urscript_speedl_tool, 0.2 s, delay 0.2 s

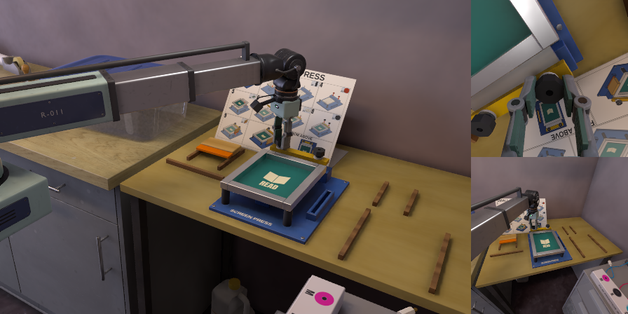R 155 551 1205, 0 100 1, -48 -1 88, 31. Base. Camera 644, 2 45 89, 100 -4 0

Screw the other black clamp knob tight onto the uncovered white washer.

speedl(in_tool([0.003, 0.003, 0.000, 0.00, 0.00, 0.02]), a=5)
rq_move(255)
set_base([0.000, 0.000, 0.00])
